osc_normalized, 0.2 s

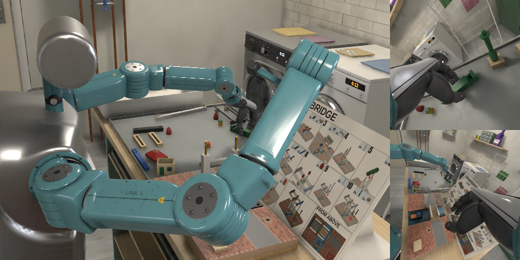R 507 -276 292, -27 27 -93, 71 71 0, 30, tips 15 24 124, 21 69 125, 4 69 125. L 772 306 25, 0 0 -100, -92 -38 0, 32, tips 15 -23 124, 21 -70 126, 4 -70 125. Base. Camera 41 -1038 673, 35 85 -39, 93 -37 1

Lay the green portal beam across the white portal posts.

[0.000, 0.000, 0.000, 0.000, 0.000, 0.000, 0.39, 0.000, 0.000, 0.000, 0.000, 0.000, 0.000, 0.000, 0.000, 0.000, 0.000, 0.000, 0.000, 0.000, 0.000, 0.000, 0.53, 0.000, -0.012, 0.000, 0.000, 0.019, 0.000, 0.000, 0.016, 0.000, 0.000, 0.000, 0.000]
